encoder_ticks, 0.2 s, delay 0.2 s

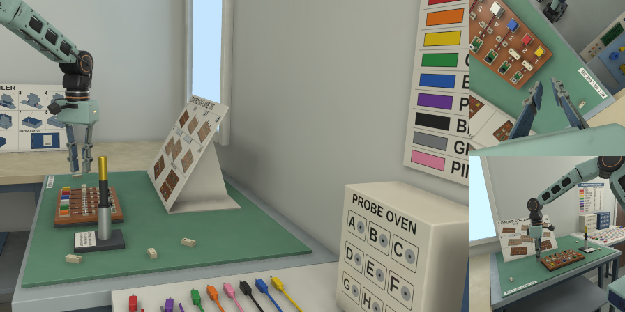R joints -21 23 25 97 -9 60 -11, 400 327 87, 0 4 -100, -86 51 2, 24. Torso joints 256. Base. Camera 396 -974 374, 33 92 -20, 94 -33 3
1808,2308,2331,3155,1946,2734,1921,24,256,0,0,2048

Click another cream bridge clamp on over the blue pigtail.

1610,2441,2253,2938,1929,2824,2374,24,256,0,0,2048
